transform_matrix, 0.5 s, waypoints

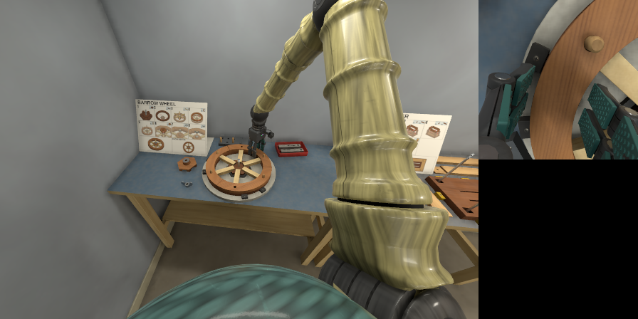R 749 -421 41, 0 0 -100, -39 92 0, 61. Base. Head -24 43. Camera 126 -35 645, 67 -30 -68, -41 -91 0
matrix: -0.921 -0.390 0.004 0.749 -0.390 0.921 -0.002 -0.421 -0.002 -0.004 -1.000 0.041; gripper: 0.061
base: 0.000 0.000 0.000
head: -0.424 0.748

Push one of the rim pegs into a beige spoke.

matrix: -0.924 -0.382 0.004 0.763 -0.382 0.924 -0.002 -0.415 -0.002 -0.003 -1.000 0.090
base: 0.000 0.000 0.001
head: -0.419 0.747
